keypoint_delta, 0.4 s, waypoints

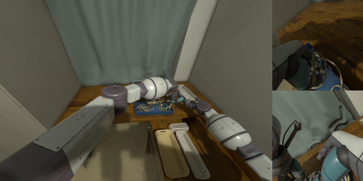R 282 516 608, -94 29 19, 17 -8 98, 29, tips 21 24 153, 22 92 155, 9 54 93. L 167 586 618, 8 100 0, 98 -8 -19, 14, tips 24 -50 149, 30 -84 155, 6 -85 155. Base. Head 0 36. Camera 750, 0 58 81, 100 0 0

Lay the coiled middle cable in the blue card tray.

R499499502502503501499503493t500500500i500500500m500499500 L495502500534496497487504505t496513505i500499500m499501500 B499500500
